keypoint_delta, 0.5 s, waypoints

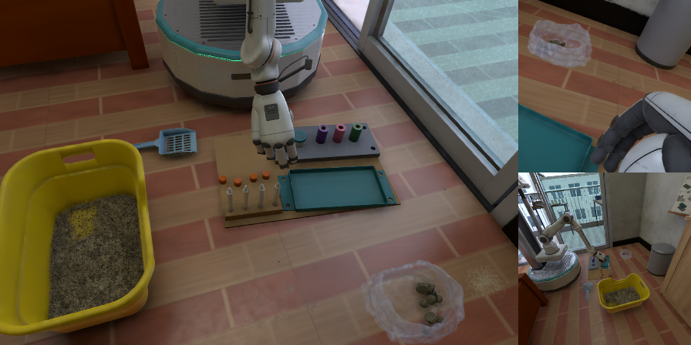R 109 746 669, 23 97 11, 6 10 -99, 20, tips 22 47 175, 33 88 178, 9 89 177, -14 57 92, -30 56 83. Base. Camera 895, 3 78 62, 100 -4 0

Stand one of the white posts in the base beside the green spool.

R497463426429511478476503479t499495501i500503501m500502501r500500502l501500502 B500500500
